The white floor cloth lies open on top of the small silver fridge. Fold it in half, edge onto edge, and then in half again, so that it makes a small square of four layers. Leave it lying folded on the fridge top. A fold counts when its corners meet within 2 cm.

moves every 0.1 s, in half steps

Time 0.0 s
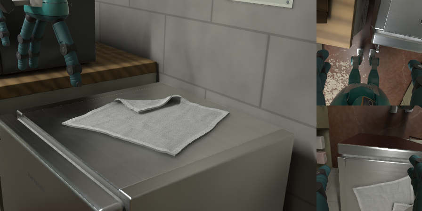C520 R454541421501600500426501568126t500425646i512574647m488574647e416503360 L394544507500600500574500433126t500575645i512426647m488426647e330503542

hold
R502500500
R506502501502502500500
R516508502506502501500e514514498
R528512504508504503500e527526498
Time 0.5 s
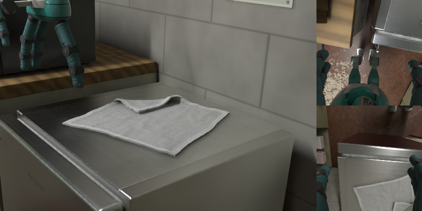C520 R455542421501600502427499568126t500425646i512574647m488574647e417504359 L394544507500600500574500433126t500575645i512426647m488426647e330503542

R537520507509506505500e536534501
R545526512511506506500e542542504
R552532519513508506500e549550509
R557540526513508508500e556556516
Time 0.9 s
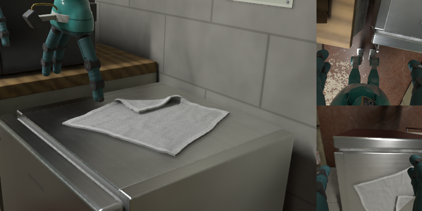C520 R465547424496599511431490572126t500425646i512574647m488574647e426514360 L394544507500600500574500433126t500575645i512426647m488426647e330503542

R558550536511508510500e561558526
R558556548509508509500e563560539
R556560562507506509500
R551560574503504506500
